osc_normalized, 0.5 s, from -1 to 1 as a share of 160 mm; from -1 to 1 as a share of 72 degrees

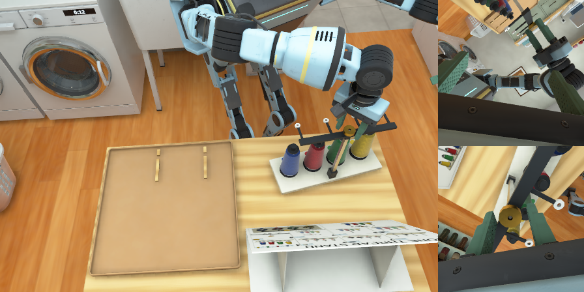R 598 -80 258, 1 -2 -100, -92 -38 0, 42. L 616 183 317, -27 -89 -38, 50 -46 73, 110. Base. Camera 950 -582 1008, -52 21 -83, 46 89 -6

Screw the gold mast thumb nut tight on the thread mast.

[0.003, 0.005, 0.004, -0.008, 0.022, 0.808, 0.23, 0.000, 0.000, 0.000, 0.000, 0.000, 0.000, -1.00, 0.000, 0.000, 0.000]
